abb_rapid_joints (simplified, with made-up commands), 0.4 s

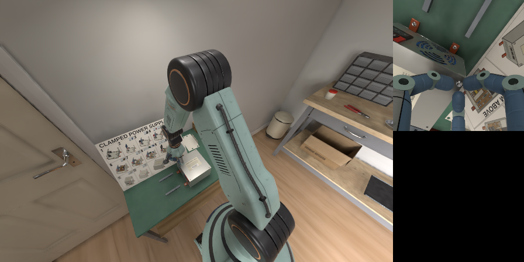R joints -3 32 118 -1 26 4, 425 26 95, -1 0 -100, 100 0 -1, 15, tips 0 -15 133, 13 8 133, -13 8 133. Torso joints 317. Base. Camera 35 165 769, 56 -39 -73, -57 -82 0
MoveAbsJ [-3.4,32.3,118.0,-0.5,25.7,3.9], v10, fine, tool0;
g_MoveTo 14.6;
Set_thumb [0.0,-15.3,132.8];
Set_index [13.2,7.6,132.6];
Set_middle [-13.3,7.8,132.9];
Set_torso [316.9];
Set_base [0.0,0.0,0.0];

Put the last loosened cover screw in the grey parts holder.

MoveAbsJ [-3.4,33.1,117.9,-0.5,24.8,3.8], v20, fine, tool0;
g_MoveTo 13.0;
Set_thumb [0.0,-12.9,132.8];
Set_index [11.3,6.7,132.7];
Set_middle [-10.9,6.3,133.0];
Set_base [0.1,0.0,0.0];
